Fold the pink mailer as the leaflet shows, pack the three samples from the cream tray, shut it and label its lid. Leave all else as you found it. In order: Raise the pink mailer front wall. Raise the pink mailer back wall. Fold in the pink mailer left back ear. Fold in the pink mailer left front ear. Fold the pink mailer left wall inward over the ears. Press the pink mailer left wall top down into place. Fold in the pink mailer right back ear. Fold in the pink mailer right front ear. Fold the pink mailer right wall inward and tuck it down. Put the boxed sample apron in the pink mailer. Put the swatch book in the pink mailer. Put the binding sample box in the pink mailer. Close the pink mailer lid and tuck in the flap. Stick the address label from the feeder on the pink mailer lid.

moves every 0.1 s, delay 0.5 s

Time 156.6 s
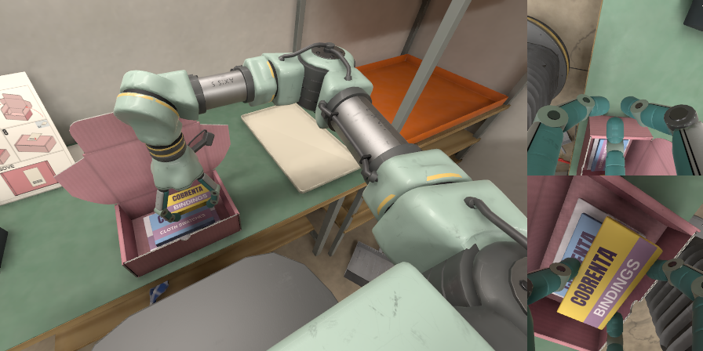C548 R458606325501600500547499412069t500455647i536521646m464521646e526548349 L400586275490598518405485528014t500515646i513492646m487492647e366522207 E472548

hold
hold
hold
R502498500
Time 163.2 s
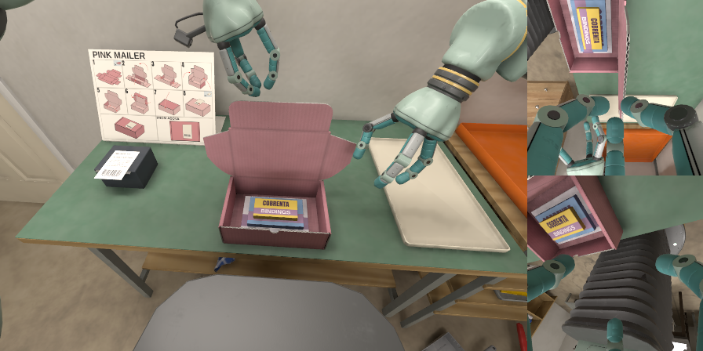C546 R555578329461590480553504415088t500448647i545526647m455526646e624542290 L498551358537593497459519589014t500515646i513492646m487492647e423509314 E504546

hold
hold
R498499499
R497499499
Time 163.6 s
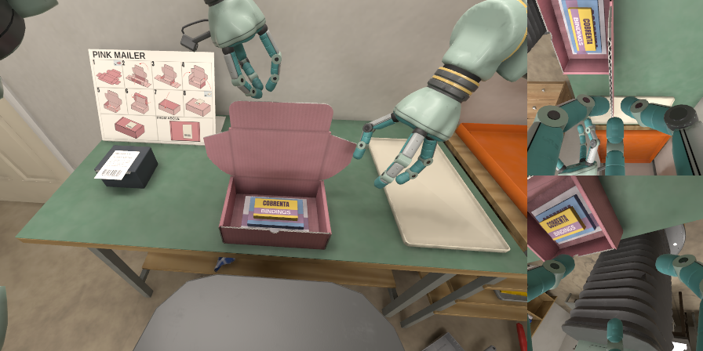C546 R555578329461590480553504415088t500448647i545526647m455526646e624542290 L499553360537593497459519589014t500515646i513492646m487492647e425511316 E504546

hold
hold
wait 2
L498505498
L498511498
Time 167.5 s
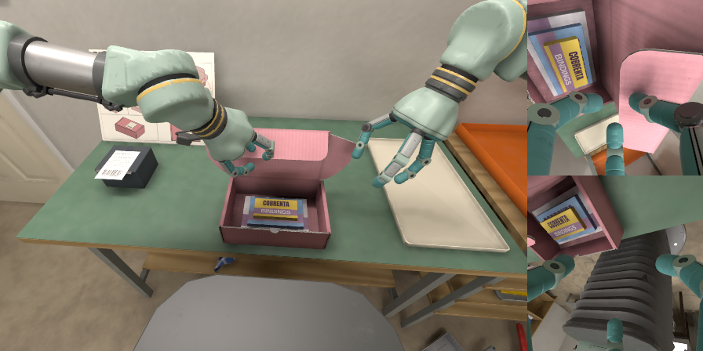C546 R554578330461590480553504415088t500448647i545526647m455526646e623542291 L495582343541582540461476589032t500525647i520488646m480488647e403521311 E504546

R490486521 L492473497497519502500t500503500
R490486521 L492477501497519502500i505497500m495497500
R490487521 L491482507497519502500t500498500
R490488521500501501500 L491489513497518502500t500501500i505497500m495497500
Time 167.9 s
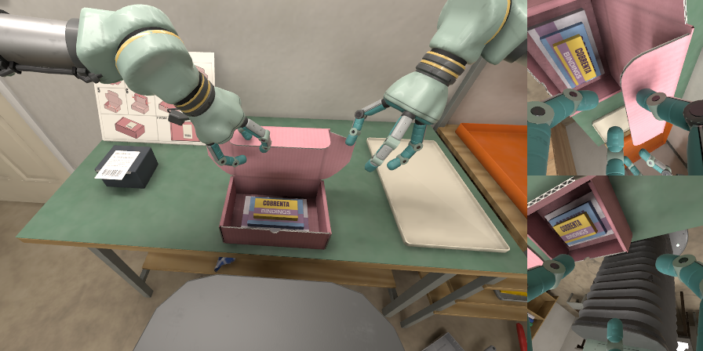C546 R551574336461590480553504416088t500448647i545526647m455526646e619539295 L493574342545584530478478595044t500534647i525486646m475486647e399518307 E504546

R489489521 L491494518497518502500
R488492520 L491498521497519502500t500505500i505497500m495497500
R488494520 L491500524497519502500
R487496520 L491501525497519502500t500506500i506497500m495497500
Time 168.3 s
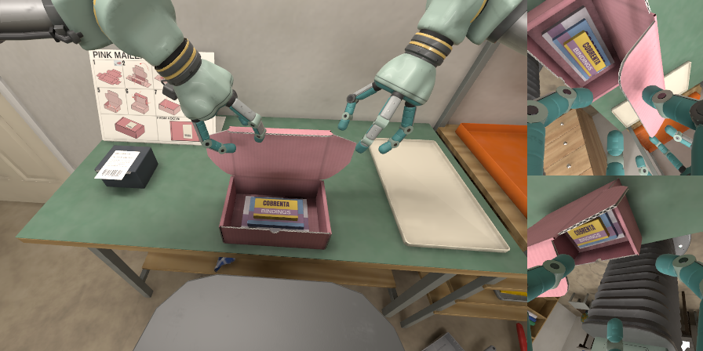C546 R548570343461590480553504415088t500448647i545526647m455526646e612536300 L490566341548586516499482598055t500538647i529483646m470483647e397517305 E504546

R487497521 L490501525497518503500
R488499518 L491501524497518503500t500506500i506497500m495497500
R490503515 L491501524497518502500
R493507510 L491501524497519502500t500505500i505497500m494497500
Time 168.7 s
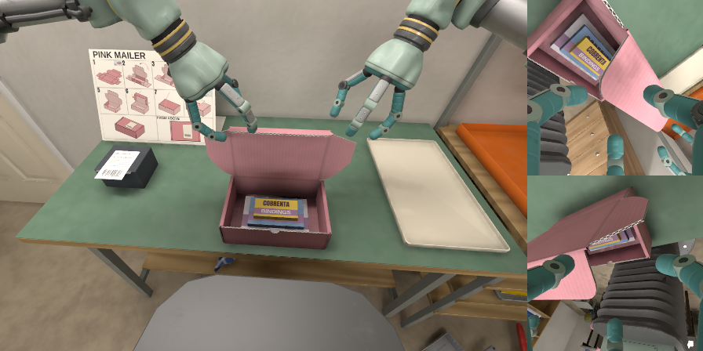C546 R545567351460589480553504415088t500448647i545526647m455526646e605533304 L487564347548588503520486597064t500541647i534480646m465480647e399518307 E504546

R495511507 L491502524497519502500
R496512505 L493508522498517502500t500504500i504497500m496497500
R496513505 L495518517499513502500
R496511504 L496521511499509501500
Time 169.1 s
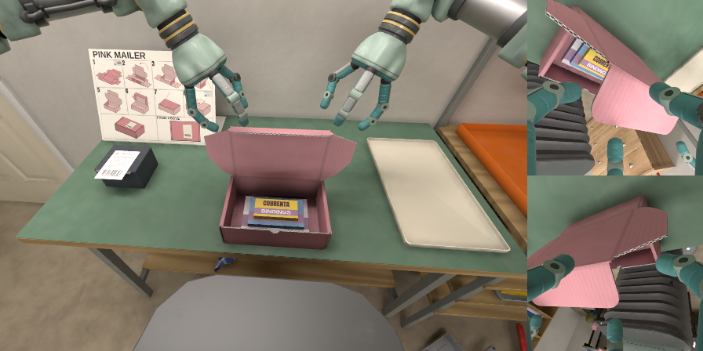C546 R541566357460589480553504415088t500448647i545526647m455526646e598531309 L484565355544589490540490591076t500547647i540477646m461477647e406520312 E504546

L497516505
hold
hold
hold
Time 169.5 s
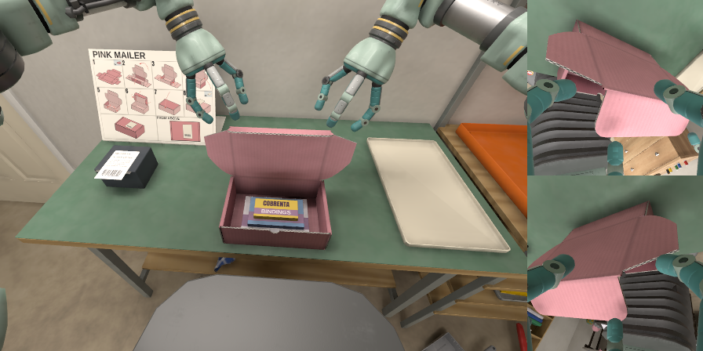C546 R539570360460589480553504415088t500448647i545526647m455526646e594532311 L481567363539589478558495581086t500551647i544475646m456475647e416520317 E504546

hold
hold
hold
R500499498
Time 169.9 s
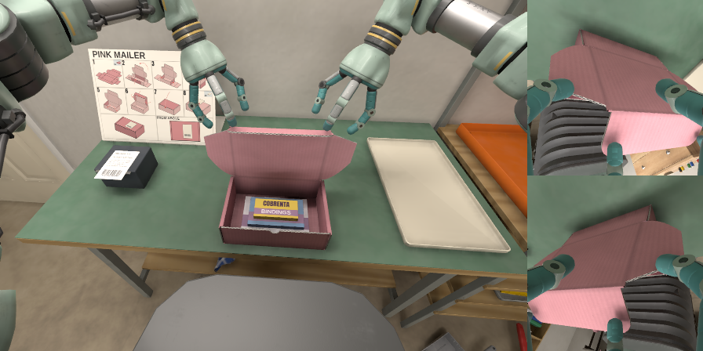C547 R538572362460589480553504415088t500448647i545526647m455526646e593534311 L480572365537589475563496578088t500552647i545474646m455474647e421524320 E504546

L501499498
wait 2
R501508500499502502500i499500500m501500500 L499508500500498499500t500499500i499500500
R502516502499504503500t500501500 L498517502499495497500i499501500m501501500
R503522501498506503500t500504500i494497500m506497500 L497522501498494497500t500496500i494504500m505503500
R502520499498506502500t500503500i497498500m503498500 L498521500497494498500t500491499i489507499m511507499
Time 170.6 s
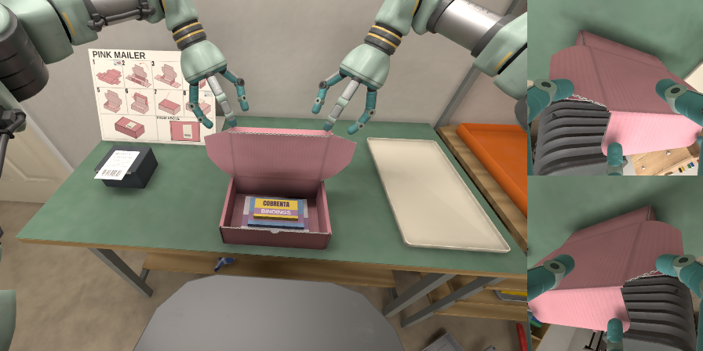C547 R538572362460589480553504415088t500448647i545526647m455526646e593534312 L480572365537589475563496578088t500552647i545474646m455474647e421524320 E504546

R502516495496509501500t500505500i494496500m507496500 L497516496496492499500t500484497i480512496m521512496
R503512492494513501500t500511498i487492498m515492498 L496512494495488500500t500483497i480512496m524513495
R504509490492517502500i488493498m513493499 L494509491493484499500t500504500i505497501m501499500
R504506488491519504500t500507499i493496499m508496499 L493509490491481499500t500508502i511493503m499495502
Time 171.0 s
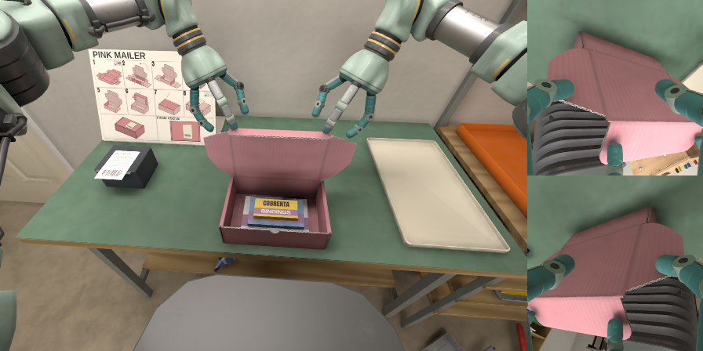C546 R538575362458588480550505414087t500448647i545526647m455526646e594536312 L480576366540588475560495580088t500551647i545474646m455474647e419525320 E504546

R504506488490520506500t500496501i506504501m497503501 L493508488490480497500t500509502m495492503
R502506487490520508500t500497501i506505501m499502501 L495506486489480494500t500500501i505496501m501496502
R501507486489519510500t500498501i507506502 L497507485488481491500
R498508485489517513500t500503500i501503501m498498500 L500508485487483489500t500496500i498499501m500501500e475520491
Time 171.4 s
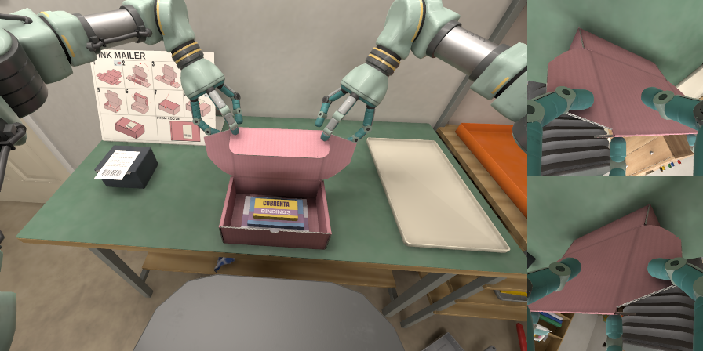C546 R539581361454587481540501408067t500457646i535520646m463520646e597541311 L479580365544586475552499586053t500535644i526486643m465484645e416530320 E504546

R496509486490514516500t500506499i492498499m507492499 L502509485487485486500i494501500m504506499e476524491
R494509487491511519500t500505499i490498499m507491499 L504509486488488483500t500495499i491502499m507509498e476530490
R492508488493508522500i491499499 L506508487489491480500
R491508490495506523500 L507508488491494478500
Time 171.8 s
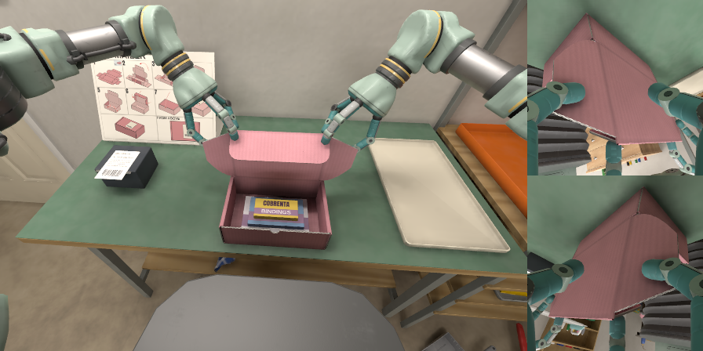C546 R540582358444581483519492402069t500458646i535518646m462526646e605548307 L478582362553581476532507594073t500544647i537481646m460474647e408534318 E504546

R491508491497503524500 L508507490494497477500m504506500
R491507493500499523500 L508507492497500477500
R491506494502493519500 L508506492499506480500
R491506493504488514500t500504500i494499500m507495499 L507506492502511485500t500495499i493503499m507506499
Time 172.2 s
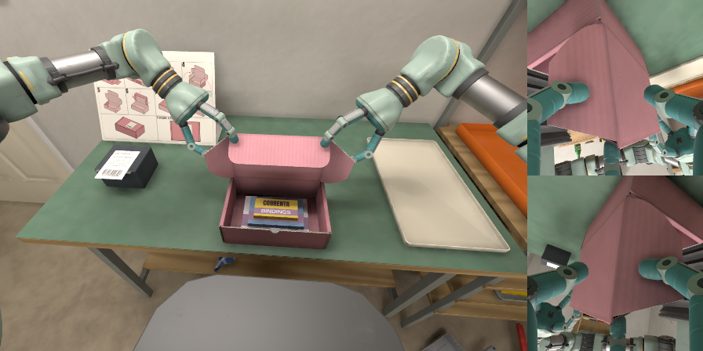C546 R539584354428567484507483402062t500463645i533514645m464525646e612558302 L478585358569568475519516597066t500539646i535484646m463475646e398541314 E504546

R491506489508485508500t500505500i494498500m508494499 L507506488507514491500t500494499i493503499m508506499
R492507484513485503500t500505500i494497500m509494499 L505506483512515495500t500493499i492504499m510507499
R492509478519488499500t500501500i497499500m507496499 L504508478518512498500t500497500i495503499m509505499
R492511475522491497500 L503511474522510500500t500500501i496502500m507504500
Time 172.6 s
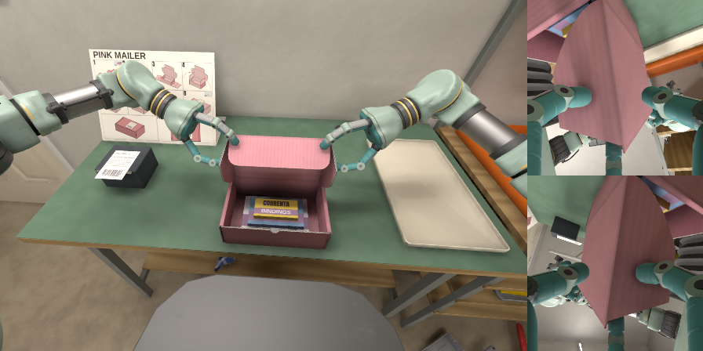C546 R537586351413546483509482402057t500463645i528515644m465521646e616570298 L480586355584546473521518596060t500538646i530483645m465478646e393553312 E504546

R492514474524494496500t500497501i505504502m505498500 L503513474525506501500m507504499
R492515476525496494500t500497501i506505503m505498501 L504514475526504502500t500501500
R492516478524498493500t500497501i507505503m506497501 L504515478525502504500t500501500i498501500m507504499
R493516481523498491500t500496500i507504502m504497500 L505517479524501506500t500504500i503498501m504503500
